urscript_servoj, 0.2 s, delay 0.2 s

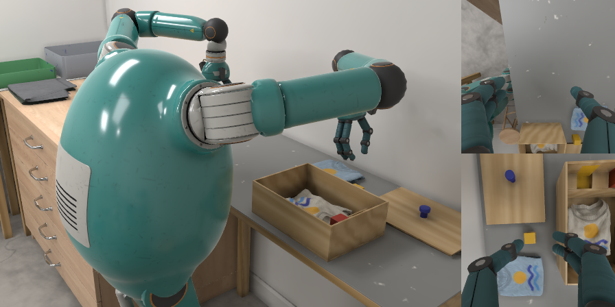R joints 95 43 -80 84 88 -98 -120, 507 -153 155, 1 -26 -96, -100 -1 -1, 46, tips 0 -32 145, 12 31 147, -12 31 147. L joints 80 84 -61 129 -79 89 59, 340 263 197, 0 1 -100, 100 -8 0, 105, tips 0 62 146, 12 -60 147, -12 -61 147. Torso joints 487. Base. Camera -504 -937 677, 55 73 -40, 80 -60 1
servoj([1.6537, 0.7421, -1.3900, 1.4583, 1.5335, -1.7022, -2.1026]) # right
rq_move(163) # right
set_thumb([0.000, -0.032, 0.145]) # right
set_index([0.012, 0.031, 0.147]) # right
set_middle([-0.012, 0.031, 0.147]) # right
servoj([1.3972, 1.4683, -1.0720, 2.2487, -1.3802, 1.5603, 1.0301]) # left
rq_move(42) # left
set_thumb([0.000, 0.062, 0.146]) # left
set_index([0.012, -0.060, 0.147]) # left
set_middle([-0.012, -0.061, 0.147]) # left
set_torso([0.487])
set_base([0.000, 0.000, 0.0000])

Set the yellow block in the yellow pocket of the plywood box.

servoj([1.6471, 0.6375, -1.4021, 1.2875, 1.5043, -1.6789, -2.1712]) # right
rq_move(162) # right
rq_move(41) # left
set_index([0.012, -0.061, 0.147]) # left
set_middle([-0.012, -0.060, 0.147]) # left
